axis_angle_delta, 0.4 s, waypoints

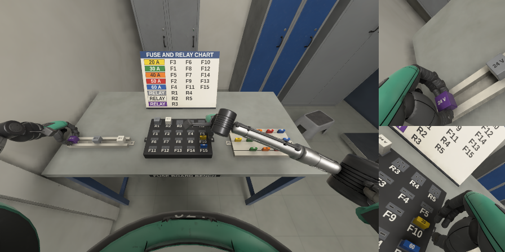R 435 -88 85, 1 -5 -100, 100 0 1, 15, tips 15 32 124, 24 61 125, 5 62 125, -10 42 57, -22 41 52. L 438 543 41, 0 1 -100, -100 0 0, 27, tips 15 -26 125, 24 -67 125, 6 -69 125, -10 -41 66, -22 -39 60. Base. Head 0 49. Camera 90 1 556, 64 0 -77, 0 -100 0

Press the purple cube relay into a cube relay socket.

right position: -1.5 -8.8 0.3; rotation: 1.00 0.01 0.00 0.5; gripper: 1.9; thumb: 0.0 -0.1 0.0; index: 0.0 0.2 0.0; middle: 0.1 0.1 0.0; ring: 0.0 -0.1 0.7; little: 0.0 -0.1 0.5
left position: -0.1 -0.1 0.2; rotation: 0.70 -0.64 0.31 0.1; gripper: 1.1; thumb: 0.0 -0.5 -0.1; index: 0.0 0.4 -0.1; middle: 0.0 0.4 0.0; ring: 0.0 0.0 -0.1; little: 0.1 0.0 0.0
base: 0.0 0.0 0.0
